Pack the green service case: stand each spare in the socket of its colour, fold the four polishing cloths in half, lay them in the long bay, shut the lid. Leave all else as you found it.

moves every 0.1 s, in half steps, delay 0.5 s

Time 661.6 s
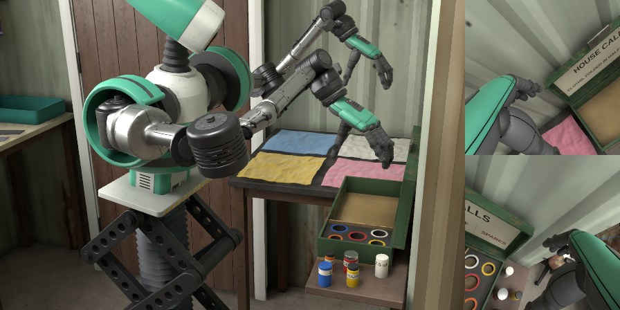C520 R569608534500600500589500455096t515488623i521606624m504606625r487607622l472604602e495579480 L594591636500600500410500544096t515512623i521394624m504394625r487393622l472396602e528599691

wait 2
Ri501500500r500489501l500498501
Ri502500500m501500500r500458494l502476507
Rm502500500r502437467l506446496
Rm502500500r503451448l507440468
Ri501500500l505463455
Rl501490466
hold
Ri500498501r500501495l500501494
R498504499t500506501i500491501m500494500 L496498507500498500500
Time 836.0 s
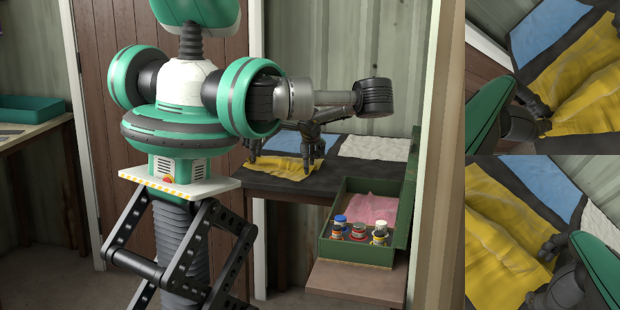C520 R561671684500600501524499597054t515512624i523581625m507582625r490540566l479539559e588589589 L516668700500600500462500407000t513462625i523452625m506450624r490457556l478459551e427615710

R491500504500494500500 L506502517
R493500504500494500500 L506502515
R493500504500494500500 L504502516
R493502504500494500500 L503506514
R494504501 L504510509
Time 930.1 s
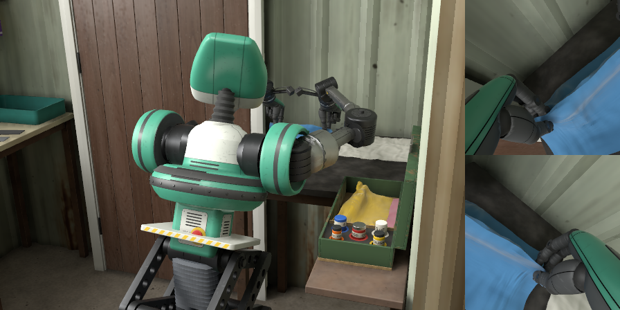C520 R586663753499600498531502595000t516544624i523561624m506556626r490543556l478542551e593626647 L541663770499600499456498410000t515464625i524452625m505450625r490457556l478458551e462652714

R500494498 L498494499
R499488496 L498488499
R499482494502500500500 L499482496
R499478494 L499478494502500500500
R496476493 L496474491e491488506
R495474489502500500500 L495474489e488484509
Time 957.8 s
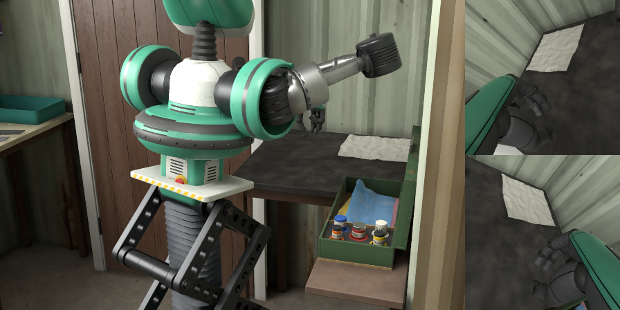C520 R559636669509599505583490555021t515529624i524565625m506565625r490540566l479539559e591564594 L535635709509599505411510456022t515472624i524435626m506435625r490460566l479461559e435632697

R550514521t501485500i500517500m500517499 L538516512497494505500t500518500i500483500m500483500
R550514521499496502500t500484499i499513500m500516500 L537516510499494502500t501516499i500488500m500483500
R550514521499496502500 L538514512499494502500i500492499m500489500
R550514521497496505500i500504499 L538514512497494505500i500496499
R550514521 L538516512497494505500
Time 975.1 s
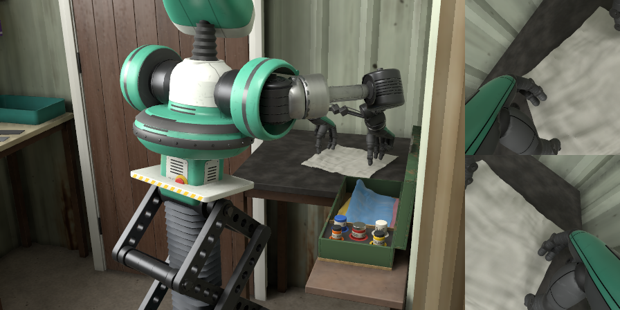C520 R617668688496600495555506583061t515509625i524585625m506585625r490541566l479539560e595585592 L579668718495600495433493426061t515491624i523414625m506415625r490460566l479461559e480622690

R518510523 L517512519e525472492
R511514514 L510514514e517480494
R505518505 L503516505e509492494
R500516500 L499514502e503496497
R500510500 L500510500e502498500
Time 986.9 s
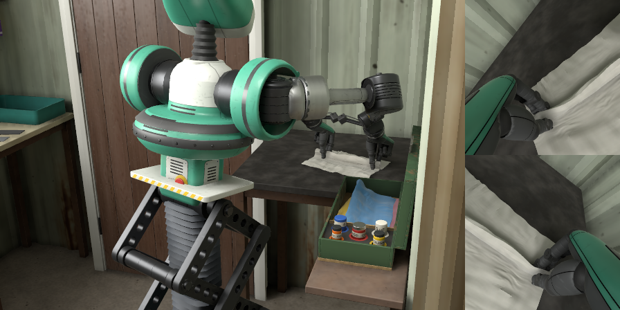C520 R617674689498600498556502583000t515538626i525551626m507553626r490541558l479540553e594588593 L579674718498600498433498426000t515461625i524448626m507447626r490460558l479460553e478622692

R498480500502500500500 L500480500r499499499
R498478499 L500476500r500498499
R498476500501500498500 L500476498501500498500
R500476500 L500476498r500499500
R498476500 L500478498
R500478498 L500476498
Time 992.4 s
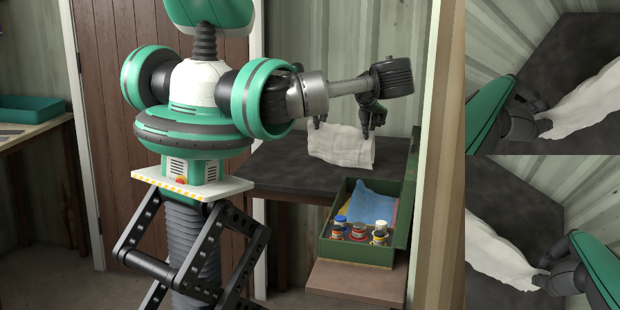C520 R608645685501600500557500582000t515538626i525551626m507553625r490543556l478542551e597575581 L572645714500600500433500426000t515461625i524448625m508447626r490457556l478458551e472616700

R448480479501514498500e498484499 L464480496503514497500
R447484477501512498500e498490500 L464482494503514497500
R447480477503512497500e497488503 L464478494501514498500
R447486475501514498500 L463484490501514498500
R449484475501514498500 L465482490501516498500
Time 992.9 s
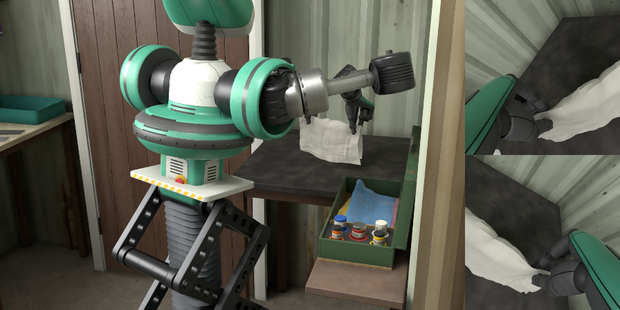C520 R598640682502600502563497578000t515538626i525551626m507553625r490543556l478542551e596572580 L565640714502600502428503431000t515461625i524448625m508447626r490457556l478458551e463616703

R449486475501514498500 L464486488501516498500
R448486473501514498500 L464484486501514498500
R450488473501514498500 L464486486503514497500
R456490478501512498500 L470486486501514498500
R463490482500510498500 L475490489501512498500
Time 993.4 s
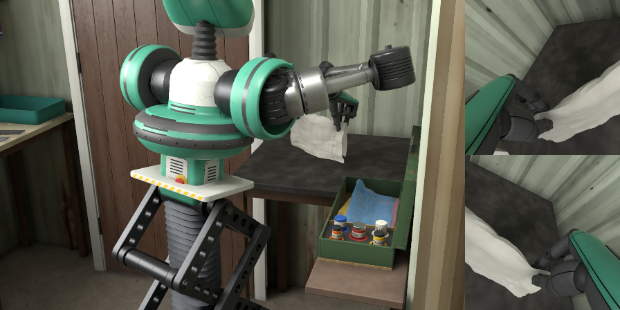C520 R584634676505600504572493569000t515538626i525550626m507553625r490543556l478542551e596568580 L555635713505600505419507441000t515461625i524448625m508447626r490457556l478458551e452616707

R474494486500506498500 L482492492500508500500
R483496490500504498500 L488494495500506500500
L495496497
R498498499 L498500499
hold
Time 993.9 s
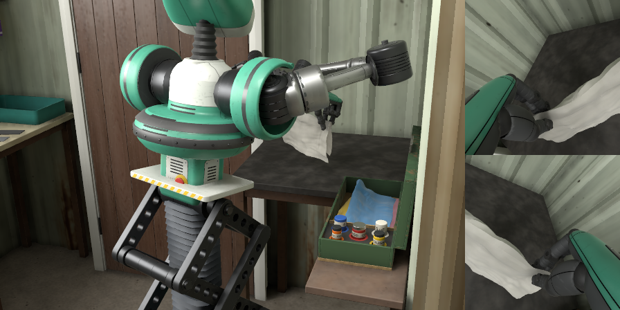C520 R572631670508599506580490560000t515538626i525551626m507553625r490543556l478542551e595566583 L547631710508599506413510451000t515461625i524448625m508447626r490457556l478458551e442616708

hold
hold
hold
B499501495
B499502485
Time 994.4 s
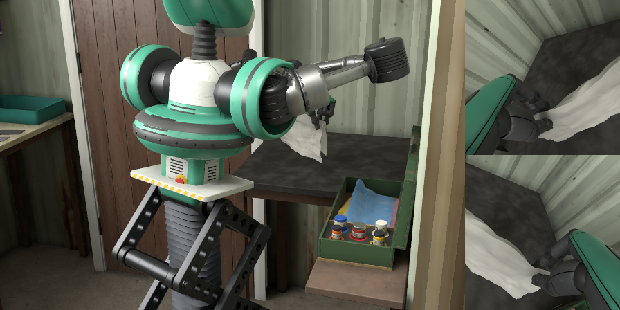C520 R567630668510599505582489556000t515538626i525551626m507553625r490543556l478542551e594565586 L543630708509599506411511457000t515461625i524448625m508447626r490457556l478458551e439615708

B498503473
B497503463
B496504453
B495506444
B495507436
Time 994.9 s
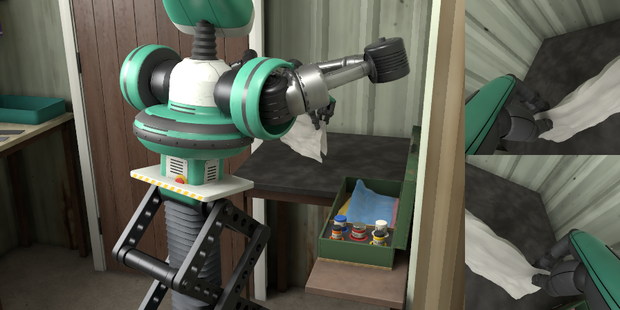C520 R567630667510599505582489556000t515538626i525551626m507553625r490543556l478542551e594565585 L544630708509599505410511457000t515461625i524448625m508447626r490457556l478458551e439615708

B494508429
B494508423
B493508420
B494508418
B493509417
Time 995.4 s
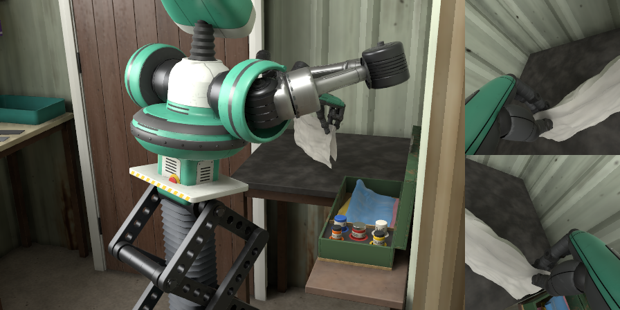C520 R573630656510599504588489546000t515538626i525551626m507553625r490543556l478542551e588565568 L555630699510599504406511468000t515461625i524448625m508447626r490457556l478458551e452615712

B493509417
B493509420
B494508424
B495507430
B495507436
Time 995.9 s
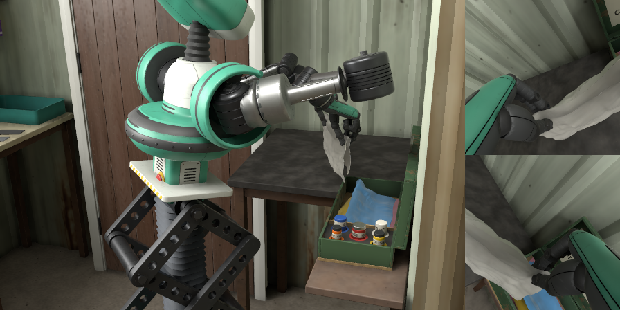C520 R580630628511599501597489520000t515538626i525551626m507553625r490543556l478542551e571565539 L574630674510599502401511494000t515461625i524448625m508447626r490457556l478458551e480615714

R500500500 B495506444
B496505453
B497503464
B498503475
B499501486
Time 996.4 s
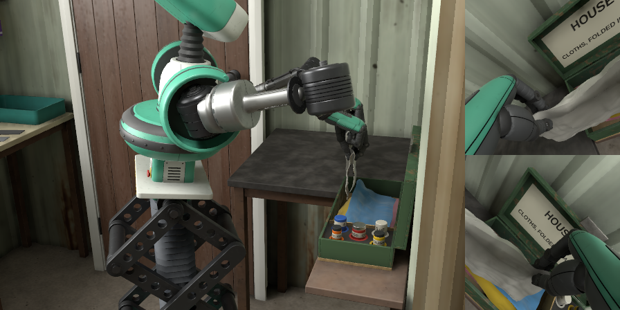C520 R578630595511599498599489489000t515538626i525551626m507553625r490543556l478542551e546565515 L587630641511599498404511525000t515461625i524448625m508447626r490457556l478458551e507615709

hold
hold
hold
hold
hold
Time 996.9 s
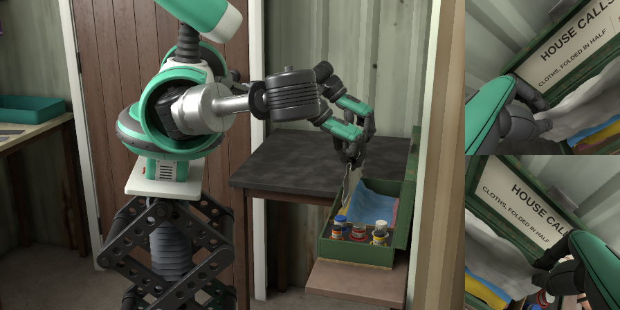C520 R574630579510599496596489474000t515538626i525551626m507553625r490543556l478542551e529565505 L589630623510599497409511540000t515461625i524448625m508447626r490457556l478458551e521615703

hold
hold
hold
hold
hold
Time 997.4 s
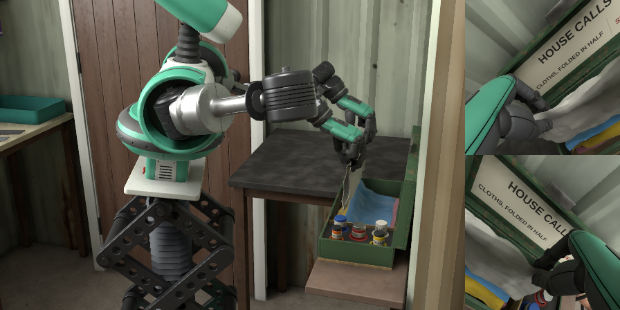C520 R573630578510599496596489473000t515538626i525551626m507553625r490543556l478542551e528565505 L589630622510599497409511541000t515461625i524448625m508447626r490457556l478458551e522615702

hold
R504502499500500498500 L504502499500500498500
R508504498499500496500 L510504498499500496500
R513506495499500494500 L515508494499500494500
R519510493498500492500 L517508494496500493500
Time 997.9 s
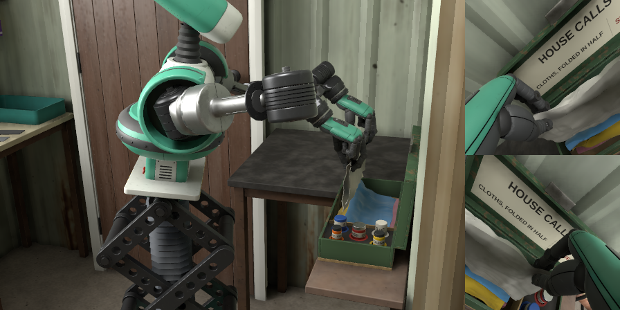C520 R573630578510599496596489473000t515538626i525551626m507553625r490543556l478542551e528565505 L589630622510599497409511541000t515461625i524448625m508447626r490457556l478458551e522615702

R523512493496500491500 L521512493495500489500
R523514493495500489500 L525512492495500489500
R523514493497500488500 L525514492495500489500
R523516493497500488500 L523516493495500489500
R521518493495500487500 L521518491494500485500
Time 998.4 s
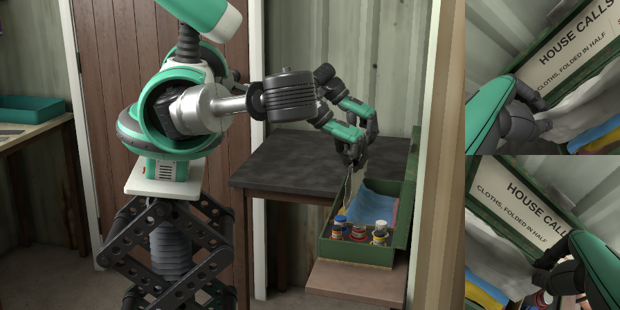C520 R575631578513599495595486473000t515538626i525551626m507553625r490543556l478542551e528566505 L591631621512599496410513541000t515461625i524448625m508447626r490457556l478458551e522616702

R519520493494500483500 L519520493494500483500
R519522493494500483500 L517522494494500483500
R519522493494500483500 L519522493494500483500
R519522492494500483500 L521520493494500483500
R519520492496500482500 L521520493494500485500
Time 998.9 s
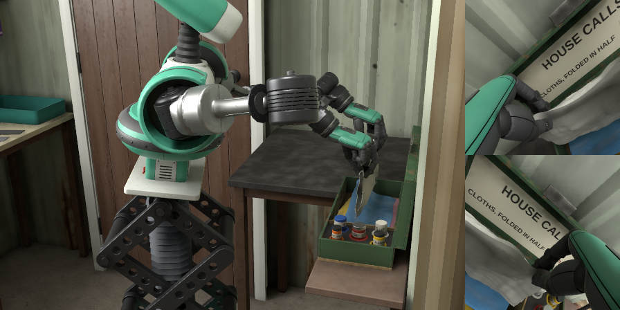C520 R582634575522597492594477474000t515538626i525551626m507553625r490543556l478542551e530568506 L598634619522597492411523540000t515461625i524448625m508447626r490457556l478458551e521619701

R522516491494500483500 L521516491494500483500
R522514491494500483500 L522516491494500483500
R523512493494500483500 L525512492494500483500
R525510492494500485500 L525510492494500483500
R523508493495500487500e507502511 L521508491495500487500
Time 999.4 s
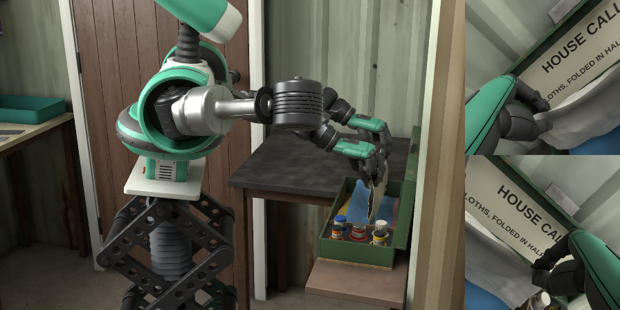C520 R587639574534593487590463476000t515538626i525550626m507553625r490543556l478542551e532571509 L603639617534593488415536539000t515461625i524449625m508447626r490457556l478458551e517624701

R519506492498500490500e508496515 L519506493495500489500
R513502495498500492500e505490513 L513502495e501508494
R509504496e505492511 L507506496499500496500e501506496
R508494498499502496500 L508492498
L500502500500500498500
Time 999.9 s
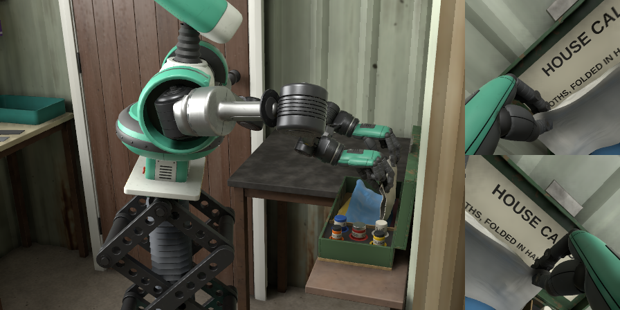C520 R593643571548586483583449478000t515538626i525550626m507553625r490543556l478542551e535574512 L609643615547586483422550537000t515461625i524449625m508447626r490457556l478458551e515629698

R498500499500500500500
hold
hold
hold
hold
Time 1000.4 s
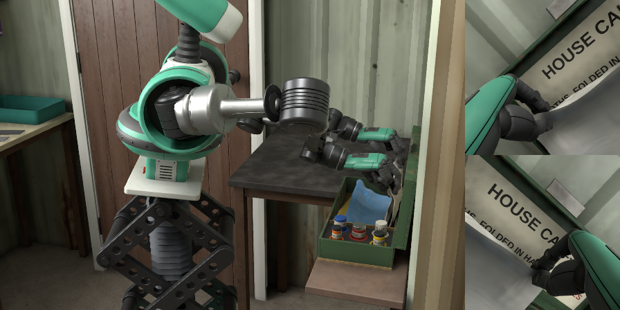C520 R598644570554582481579443479000t515538626i525550626m507553625r490543556l478542551e536573515 L614644614554582481426557535000t515461625i524449625m508447626r490457556l478458551e515630696

L500498500
hold
hold
hold
R500498500 L500496500
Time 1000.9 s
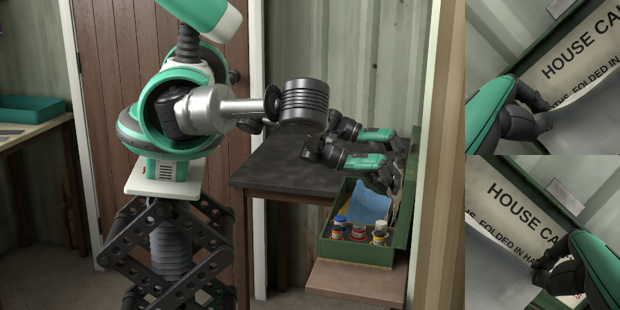C520 R598644570554582481579443479000t515538626i525550626m507553625r490543556l478542551e536573514 L614644613554582481426557535000t515461625i524449625m508447626r490457556l478458551e515631696

R500494500500500498500 L502494500
R502490500 L502490500498500499500
R502488500497500497500 L502490500497500497500
R502488500 L502488500
R502490500499500496500e501492504 L502490500499500496500
R502492500e501490504 L502490500
hold
R500496500
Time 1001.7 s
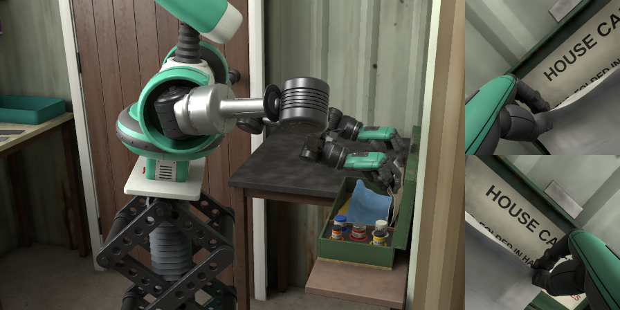C520 R598643569555581480579442479000t515538626i525550626m507553625r490543556l478542551e536572514 L614643613555581480426558535000t515461625i524449625m508447626r490457556l478458551e515630696

hold
L500498500
hold
hold
hold
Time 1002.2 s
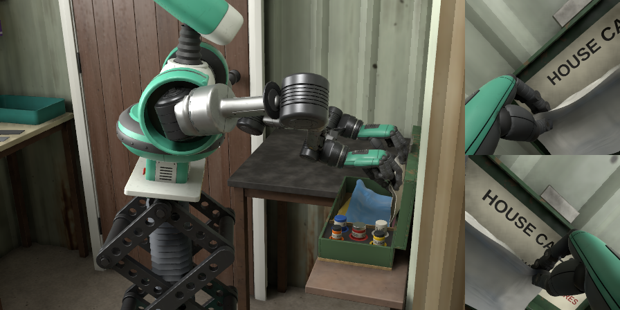C520 R599641569556580480577440479000t515538626i525550626m507553625r490543556l478542551e536571515 L615641613556580479427560534000t515461625i524449625m508447626r490457556l478458551e515631696

R498502500 L498502500
R498506500 L498506500
R498512500 L498510500
R498514500500500502500 L498514500500498502500
R496518501e504500507 L496518501
R496518501500500502500 L496518501500500502500
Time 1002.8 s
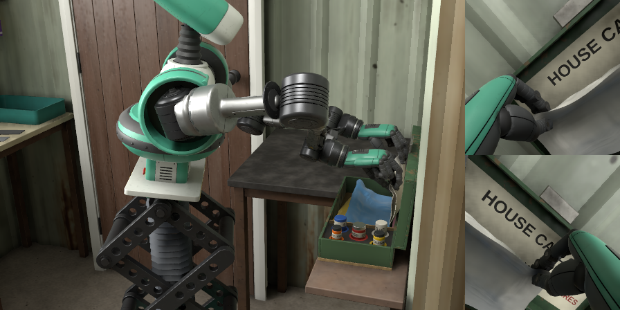C520 R599641569556580480577440479000t515538626i525550626m507553625r490543556l478542551e536570515 L615641613556580479428560534000t515461625i524449625m508447626r490457556l478458551e515631696

R494518501500500502500 L497518503
R494520501501500504500 L495522503501500504500
R494518501501500504500 L494520501501500504500
R494518501501500504500 L494518501503500503500
R492518502501500504500 L492516502503500503500
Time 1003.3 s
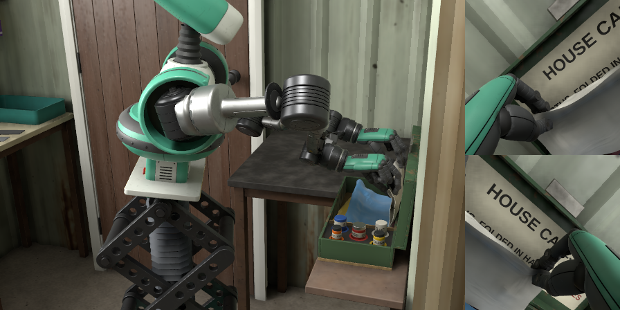C520 R598644570556581480578441479000t515538626i525550626m507553625r490543556l478542551e537572516 L614644613556581480427559534000t515461625i524449625m508447626r490457556l478458551e514632695

R490516502501500504500 L491514504501500504500
R488516503501500504500 L489516505501500504500
R489514505501500504500 L489516505501500504500
R489514505501500504500 L489514505501500504500
R487512505501500504500 L487512505501500504500
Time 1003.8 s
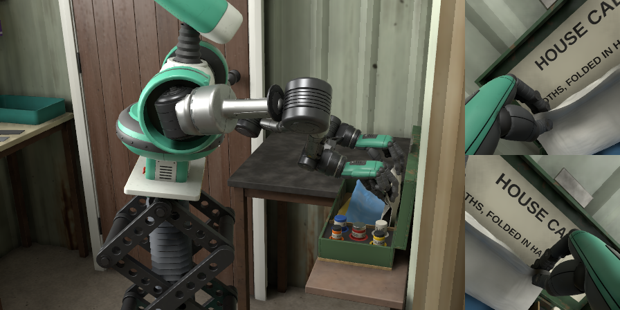C520 R597649570554582480579443479000t515538626i525550626m507553625r490543556l478542551e538574517 L613649614554582481425557535000t515461625i524449625m508447626r490457556l478458551e513633695

R484512504501500504500 L485512506503500503500
R484510504503500503500 L485512506503500503500
R485510506503500503500 L485510506501500504500
R483510506501500504500 L485510506501500504500
R483510506501500506500 L483510506501500506500
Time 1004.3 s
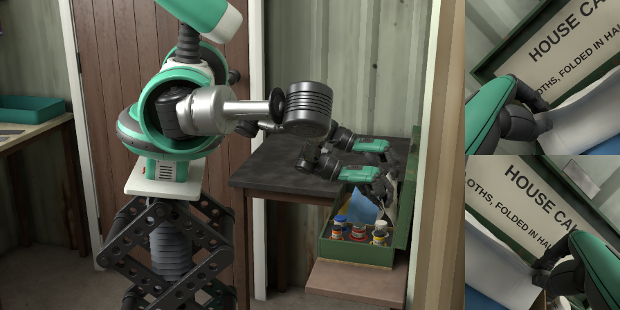C520 R594654571550584481582446478000t515538626i525550626m507553625r490543556l478542551e538576518 L610654615550584481423554535000t515461625i524449625m508447626r490457556l478458551e511633696

R483508506501500506500 L483508506501500506500
R483508506501500506500 L483508506503500505500e497490513
R483508506 L483508506
R483506506501500504500 L483506506501500504500
R481508507503500505500 L483506506501500506500
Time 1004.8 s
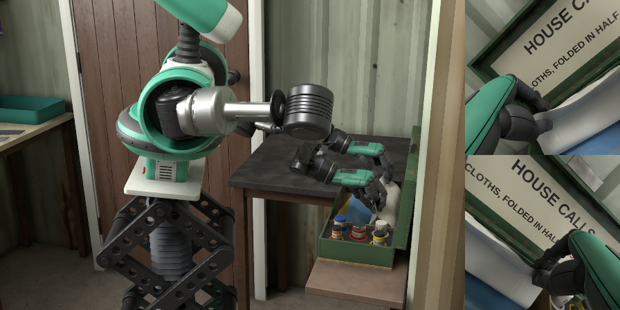C520 R589657573547586482583450478000t515538626i525550626m507553625r490543556l478542551e539577519 L606657616548586483421550536000t515461625i524449625m508447626r490457556l478458551e509634698

R481506507503500505500 L483506506501500506500
R482506504501500506500 L481506507503500505500
R483504506501500506500 L481506507504500507500
R481504507501500506500 L483506506
R483504506503500505500 L485504506501500506500
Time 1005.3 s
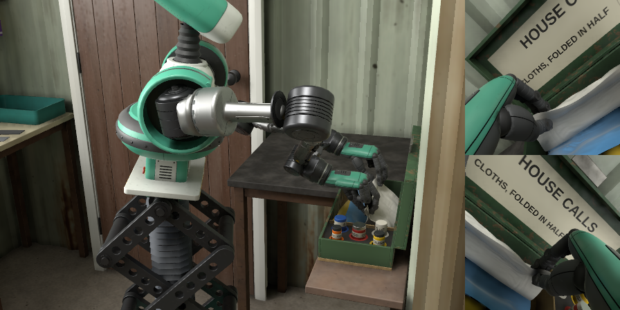C520 R585659574544588484585454477000t515538625i525550626m507553625r490543556l478542551e539578519 L601659618544589484419546537000t515461625i524449625m508447626r490457556l478458551e507632701

R487504505 L487502505
R492502502501500504500 L491500504501500504500
R494502501 L495502503
hold
R498500500 L498500500
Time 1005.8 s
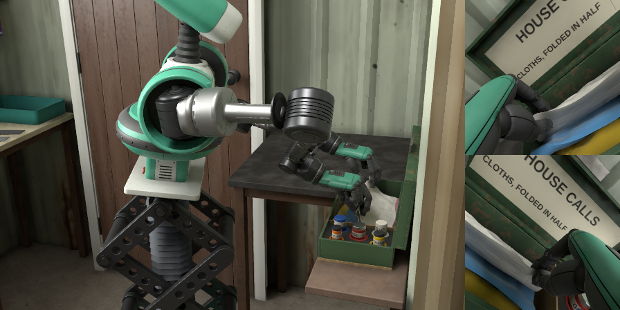C520 R580661576539591485588458476000t515538625i525550626m507553625r490543556l478542551e539579519 L596661620539591486417542537000t515461625i524449625m508447626r490457556l478458551e506631703

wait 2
Lt502480493i498508497
Rt501514495i498495498m499497498r500499502l500499501 Lt502487495i499503498m498505497r500501502l500501501
Rt501501498i500508501m499505499r500498506l501499503 Lt501500498i500494500m499496499r500501503l501501503
Rt500492499i499509499m499511500r500497506l501497506 Lt501509499i500487501m499490499r500502508l501503506
Rt501491499i500515500m500511501r500499507l501498507 Lt500511500i500488500m500489500r500502507l501502507
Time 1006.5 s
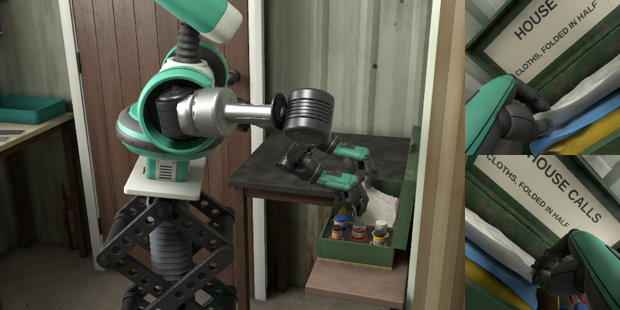C520 R578661577537592486589461476000t515538625i525550626m507553625r490543556l478542551e539579519 L594661620537592487416539538000t515461625i524449625m508447626r490457556l478458551e505631705

Rt500491500i500512499
Rt500496500i500507500r500501503 Lt500504500i500498499m500497500r500500502l500500502
Rl500500501 Lr500500502l500500501
Rr500500501
hold
hold
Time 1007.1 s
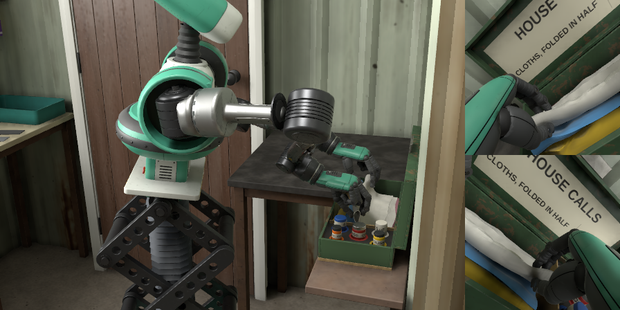C520 R578661577537592486589461476016t515531624i524561626m506564625r490540564l479539558e539579519 L594661621537592487416539538018t515469624i524436626m507436625r490459564l479461558e505631705

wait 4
R496496501 L496496501
R492492502502500501500 L494492501500502502500
R491486504503500503500 L491488504
R489482505 L487484505503502503500
R489478505501500506500 L487480505503500505500
R489476505502498508500 L489474505502500508500
R491474504504498507500 L491472506502500508500
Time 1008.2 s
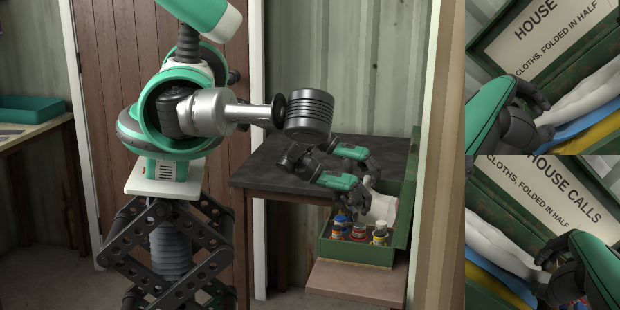C520 R578661577537592486589461476022t515528624i524565626m506565626r490540566l479539559e539579519 L594661620537592487416539538021t515471624i524435625m507435625r490460566l479461560e505631705

R493470504503500505500 L493470504504500507500
R493470504502502508500 L495470503504500507500
R495470503502500508500 L495470503502500508500
R495470505502500508500 L495470505502500508500
R495468505504500509500 L495470505504500509500
